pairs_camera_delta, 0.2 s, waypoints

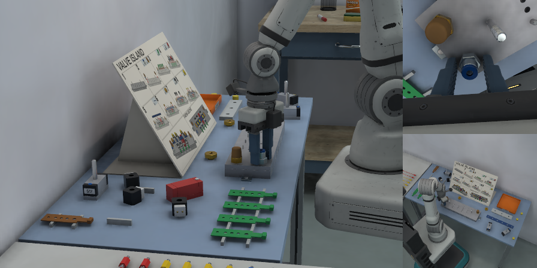R 136 51 1523, 2 95 31, 66 -25 71, 34. Camera 566, -2 -95 -31

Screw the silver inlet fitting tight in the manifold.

position x=+0 y=+0 z=+0 rotation rx=-0.7 ry=-29.8 rz=-9.6
